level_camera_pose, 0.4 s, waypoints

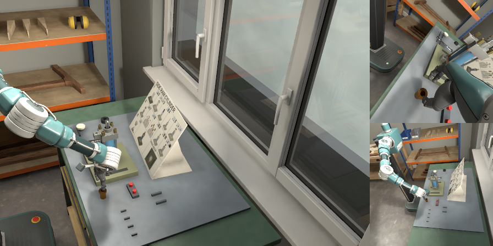R -276 1053 1112, -2 100 -2, -40 1 92, 46, tips 15 16 124, 24 78 125, 6 77 125, -10 40 66, -21 39 59. Base. Camera 1920, 3 56 83, 100 -6 0
R431763528498600498460501592046t500500500i500500500m500500500r500500500l500500500 B500500500

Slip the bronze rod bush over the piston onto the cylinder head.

R432772526499600500456500590046l501500499
